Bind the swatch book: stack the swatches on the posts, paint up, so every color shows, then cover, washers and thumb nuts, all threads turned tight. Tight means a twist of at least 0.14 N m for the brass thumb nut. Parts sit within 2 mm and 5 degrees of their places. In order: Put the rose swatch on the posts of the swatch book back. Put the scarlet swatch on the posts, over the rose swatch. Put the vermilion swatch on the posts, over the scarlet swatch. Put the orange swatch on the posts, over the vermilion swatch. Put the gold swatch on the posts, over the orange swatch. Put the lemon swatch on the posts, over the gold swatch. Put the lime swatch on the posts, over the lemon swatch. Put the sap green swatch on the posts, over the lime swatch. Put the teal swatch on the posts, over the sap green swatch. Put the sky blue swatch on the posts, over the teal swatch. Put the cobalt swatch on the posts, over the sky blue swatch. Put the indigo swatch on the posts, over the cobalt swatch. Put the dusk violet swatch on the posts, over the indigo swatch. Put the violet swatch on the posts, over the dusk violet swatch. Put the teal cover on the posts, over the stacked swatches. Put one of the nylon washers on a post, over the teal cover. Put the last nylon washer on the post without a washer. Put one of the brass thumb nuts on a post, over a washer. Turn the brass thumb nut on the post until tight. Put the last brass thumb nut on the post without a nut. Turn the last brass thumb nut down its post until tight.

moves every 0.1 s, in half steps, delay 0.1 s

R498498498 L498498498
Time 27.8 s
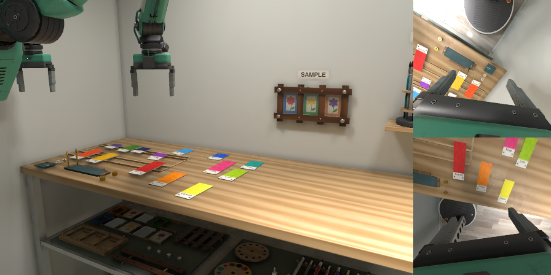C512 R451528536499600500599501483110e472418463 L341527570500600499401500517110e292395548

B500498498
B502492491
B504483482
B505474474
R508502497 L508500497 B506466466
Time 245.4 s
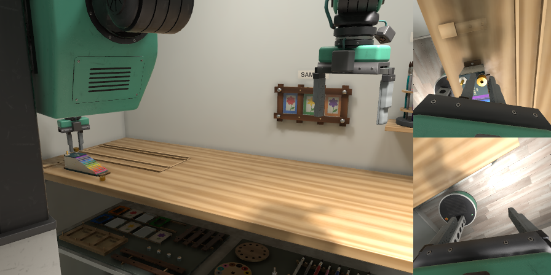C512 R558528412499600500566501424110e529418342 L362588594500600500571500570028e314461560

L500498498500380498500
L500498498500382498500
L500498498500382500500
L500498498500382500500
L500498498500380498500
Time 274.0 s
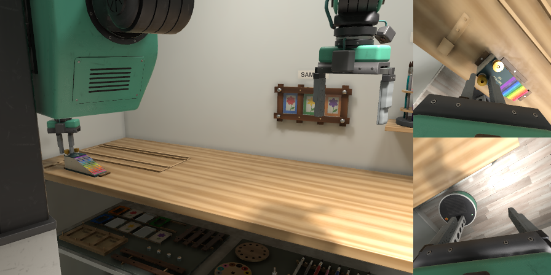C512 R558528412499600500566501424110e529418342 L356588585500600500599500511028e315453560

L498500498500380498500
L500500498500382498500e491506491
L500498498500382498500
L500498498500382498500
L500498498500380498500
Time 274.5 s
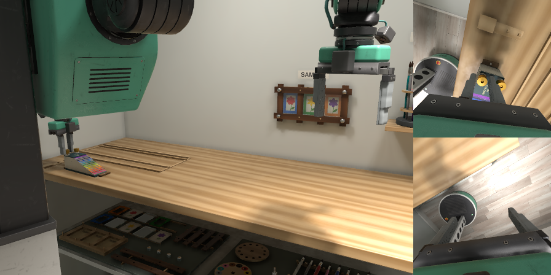C512 R558528412499600500566501424110e529418342 L356588585500600500533500594028e313455558

L500498498500380498500e493508493
L498498498498382498500
L500498498498380498500
L500500498500380498500e493508493
L500500498500382500500
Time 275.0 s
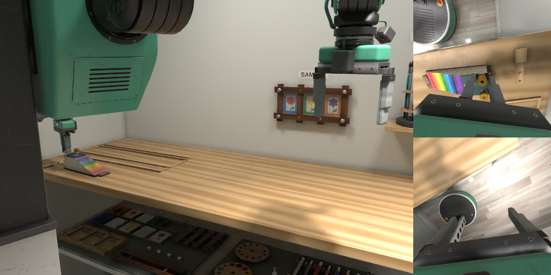C512 R558528412499600500566501424110e529418342 L356588585500600500429500570028e312456557

L500498498500380500500
L500498498500380498500
L500498498500382498500e493506493
L498498498500382498500
L498498498500382498500
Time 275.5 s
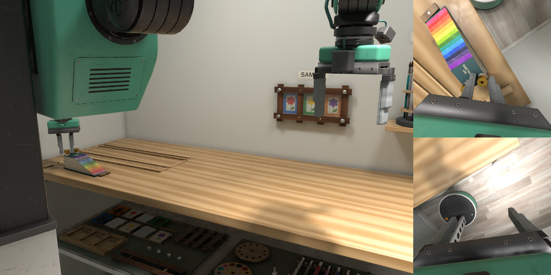C512 R558528412499600500566501424110e529418342 L356588585500600500406500467028e310458555

L497500496500384498485e493510491
L500498498500420500500
L500498498500468500500
hold
L500498498500504500492
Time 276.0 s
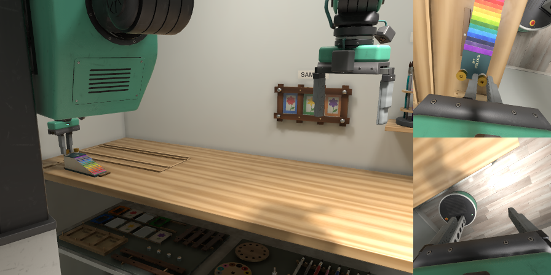C512 R558528412499600500566501424110e529418342 L356588585500600500449500414019e309459553

L500498498500540500500
L500498498502588500500
L500498498502614500500
L500498498500618502500e503496504
L500498498500620502500
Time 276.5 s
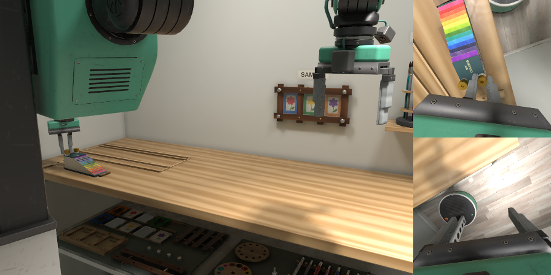C512 R558528412499600500566501424110e529418342 L356588585500600500407500463019e310458555

L500498498500620502500
L500498498500618502500
L500498498500618502500e503496504
L500498498502620502500
L500498498502618502500
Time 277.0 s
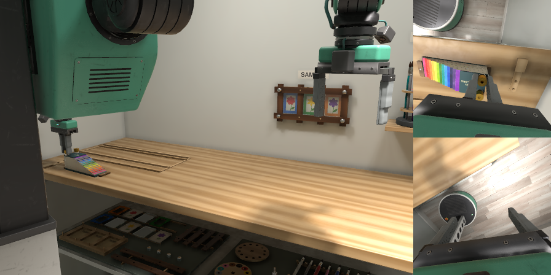C512 R558528412499600500566501424110e529418342 L356588585500600500426500568019e311457556

L500498498500592502500
L500498498500562502500
L500498498500544500500
L500498498500540500500
L500498498502540500500
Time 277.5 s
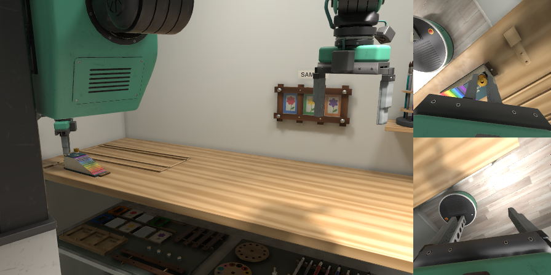C512 R558528412499600500566501424110e529418342 L356588585500600500486500599019e313455558

L500498498502540500500e500502500
L500498498500564502500
L500498498500598502500
L500498498502616502500e505496503
L500498498502618502500
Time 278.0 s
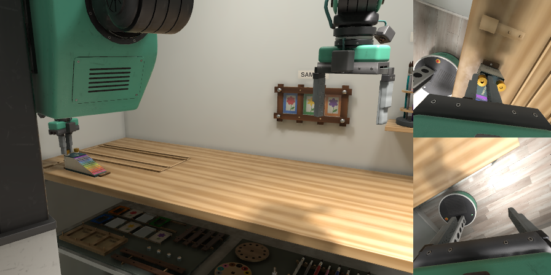C512 R558528412499600500566501424110e529418343 L356588585500600500550500586019e314455558

L500498498502618502500
L500498498500620500500e505496505
L500498498500620500500
L500498498500618502500
L500498498502618502500
